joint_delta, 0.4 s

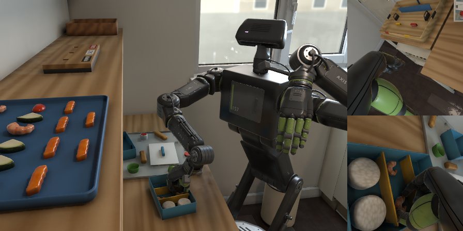R joints 82 -1 -103 76 73 -108 141, 448 -8 24, -18 -1 -98, 41 -91 -7, 14, tips 15 28 124, 15 70 126, 7 43 69, -10 41 62, -21 40 56. L joints 111 70 -64 122 83 -116 69, 376 335 374, -1 1 -100, -90 -43 0, 96, tips 15 12 123, 21 -106 124, 4 -106 125, -13 -107 122, -28 -104 102. Torso joints 452. Base. Camera 1046 678 740, -59 -71 -40, -77 64 0

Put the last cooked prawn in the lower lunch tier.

R595498464531600515512501t499499500i500499499m500500502r500500502l500499502 L499500500501500501501500 B500500500
